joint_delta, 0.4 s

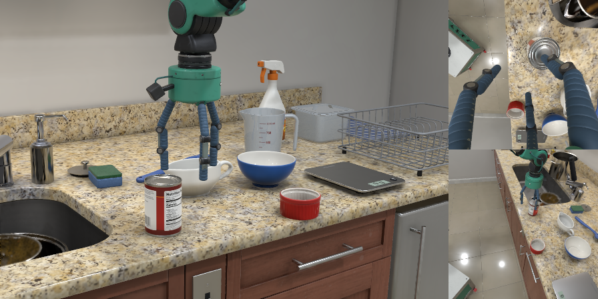R joints -52 39 19 60 0 63 52, 584 714 1049, 0 0 -100, 0 100 0, 102. Torso joints 167. Camera -585 466 1391, 96 15 -25, 16 -99 2

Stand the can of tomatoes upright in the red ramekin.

R485565481440500514514500
